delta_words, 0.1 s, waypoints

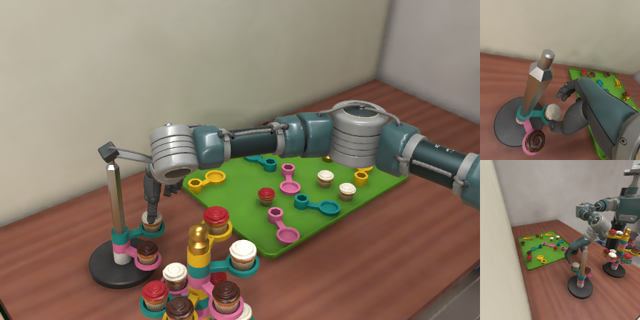R -146 652 806, -16 99 -2, -11 0 99, 51, tips 15 14 124, 23 80 125, 6 80 126, -10 40 66, -22 39 59. Base. Camera 778, 2 56 83, 100 -4 0

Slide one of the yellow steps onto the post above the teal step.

R right 13 up 15 away 35 tipleft 1 open 1t500500500i500500500m500500500r500500500l500500500 B500500500
